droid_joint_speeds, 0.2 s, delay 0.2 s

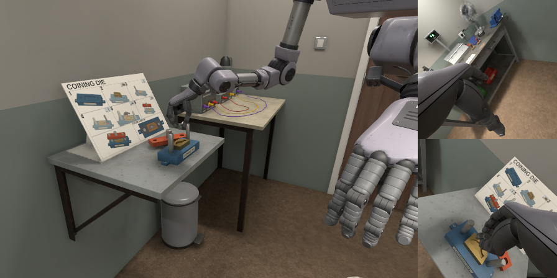R joints -6 11 97 -15 -64 48, 437 -400 130, 1 1 -100, 76 -65 0, 15, tips 15 30 124, 22 60 125, 5 61 125, -12 43 56, -28 40 51. L joints 14 1 100 1 -76 0, 550 275 233, 0 0 -100, -100 0 0, 96, tips 15 12 123, 26 -105 124, 5 -106 125, -16 -106 122, -40 -102 103. Torso joints 687. Base. Camera 871 368 417, -56 -75 -36, -81 58 4

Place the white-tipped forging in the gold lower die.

[0.07, 0.00, -0.50, -0.15, 0.24, 0.42, 0.99, 0.000, 0.000, 0.000, 0.000, 0.000, 0.000, 0.000, 0.000, 0.000, 0.000, 0.000, 0.000, 0.000, 0.000, 0.000, 0.00, 0.00, 0.00, 0.00, 0.00, 0.00, 0.00, 0.000, 0.000, 0.000, 0.000, 0.000, 0.000, 0.000, 0.000, 0.000, 0.000, 0.000, 0.000, 0.000, 0.000, 0.000, 0.000, 0.000, 0.000, 0.00]
